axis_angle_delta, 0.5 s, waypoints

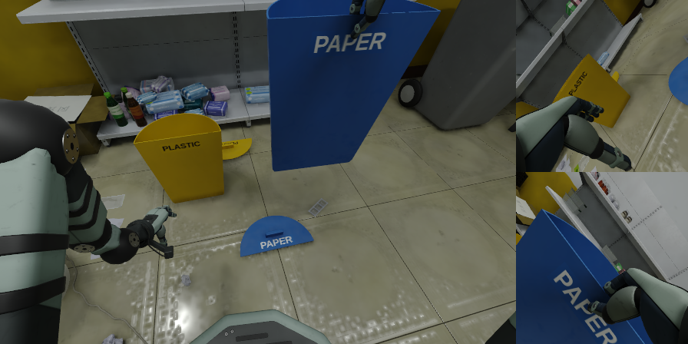R 581 -231 817, 35 7 -93, 92 17 36, 0, tips 13 29 104, 18 40 105, 5 40 102, -11 38 102. L 470 220 348, 15 -3 -99, -98 14 -15, 78, tips 13 6 105, 18 -83 106, 3 -85 105, -10 -85 102. Base. Head -6 48. Camera 132 -8 945, 66 -7 -74, -10 -99 0

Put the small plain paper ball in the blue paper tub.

right position: 0.0 0.0 0.2; rotation: 0.11 -0.99 0.00 0.6; thumb: 0.5 3.6 -2.1; index: -0.3 -1.9 -1.0; middle: 0.0 -0.3 -0.2; ring: 0.2 -0.7 -0.4
left position: -3.0 1.2 -12.4; rotation: 0.13 0.92 0.38 5.8; gripper: 7.7; thumb: 0.0 0.0 0.0; index: 0.0 -0.2 0.0; middle: 0.0 0.0 0.0; ring: 0.0 0.0 0.0
base: 0.0 0.0 0.0
head: -0.1 0.0
